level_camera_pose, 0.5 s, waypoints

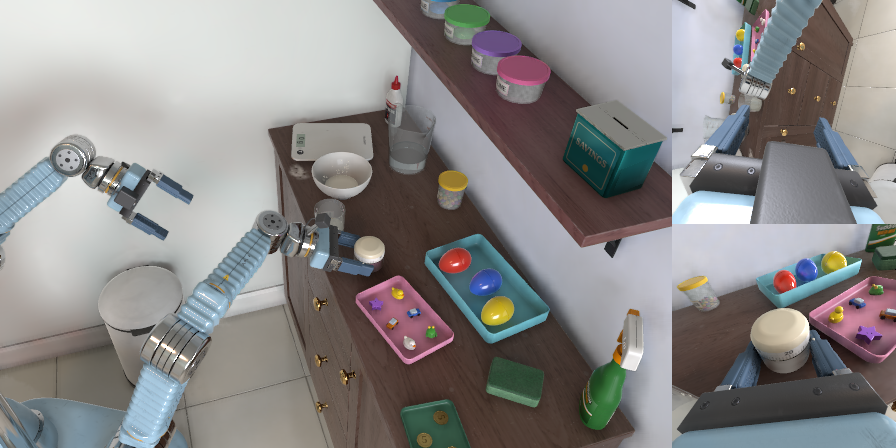R 76 976 930, 94 35 2, 2 0 -100, 66. L -324 854 928, 81 57 -15, -59 78 -20, 94. Camera 1804, 1 69 73, 100 -1 0
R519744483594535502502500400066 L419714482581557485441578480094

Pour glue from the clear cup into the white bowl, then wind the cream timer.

R523746483594534502502500400082 L419713482581557485441578480094
